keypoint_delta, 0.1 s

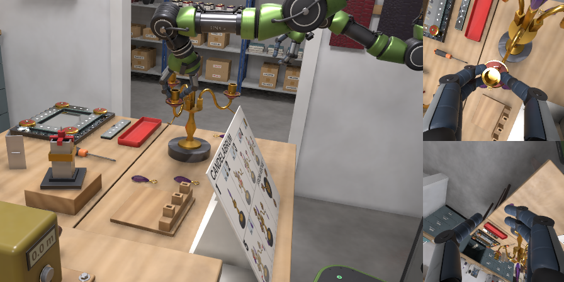R 287 287 1530, -36 91 19, 43 35 -83, 38, tips 0 -28 146, 12 27 146, -12 27 146. L -77 347 1150, -19 91 37, 98 19 4, 21, tips 0 19 145, 12 -20 147, -12 -19 146. Base. Camera 602, 3 39 92, 100 -9 0

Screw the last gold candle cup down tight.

R501500500501501497497498504t500501500i500500500m500500500 L518500518464501488468500445t500503500i500497500m500497500 B500500500
